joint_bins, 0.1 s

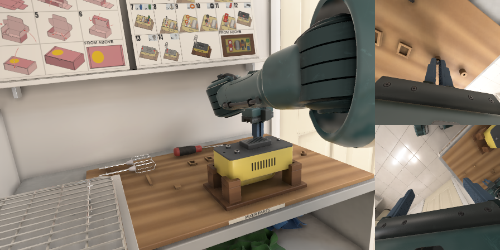R joints 132 15 -101 81 -50 97 -115, 416 -27 1236, 0 0 -100, 0 100 0, 110. L joints 75 29 -70 53 -108 92 67, 609 270 921, 0 0 -100, 71 -71 0, 8. Torso joints 414. Base. Camera -270 352 1213, 95 18 -25, 16 -98 -9

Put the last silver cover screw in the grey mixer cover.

128 128 128 128 128 128 128 255 128 128 128 128 128 128 128 1 128 128 128 128
